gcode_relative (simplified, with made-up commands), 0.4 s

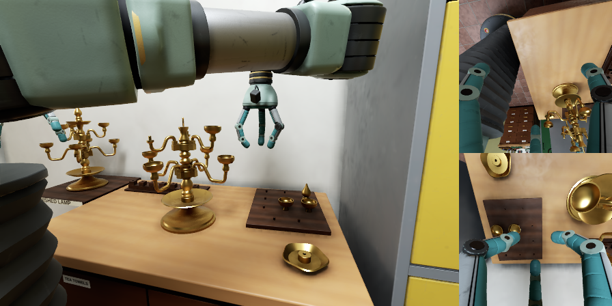R 451 -489 1121, 1 2 -100, 72 69 2, 55, tips 0 -35 146, 31 18 146, -31 17 147. L 429 72 1153, -14 -28 -95, 99 4 -15, 142, tips 0 82 147, 71 -41 147, -71 -41 147. Base. Camera -133 -395 1198, 98 -2 -18, -3 -100 -2

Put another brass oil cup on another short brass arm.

T1 G91 G1 X13.0 Y-50.3 Z-86.7 A-0.7 B0.6 C-1.1 S54.3
